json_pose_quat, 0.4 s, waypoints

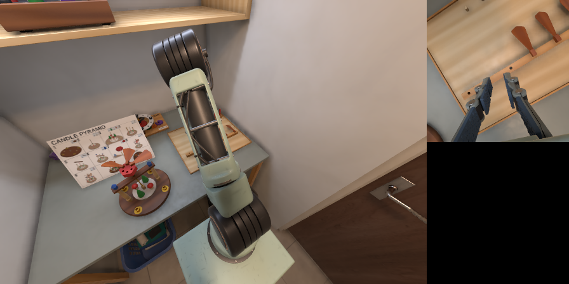R 552 -190 155, 26 -7 -96, -29 -96 0, 26. Base. Camera -13 93 789, 56 -35 -75, -53 -85 0
{"arm": {"position": [0.552, -0.190, 0.155], "rotation": [0.018, 0.980, -0.144, 0.136], "gripper": 0.026}, "base": [0.000, 0.000, 0.000]}

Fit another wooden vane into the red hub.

{"arm": {"position": [0.572, -0.307, 0.094], "rotation": [0.002, 0.991, -0.003, 0.134]}}
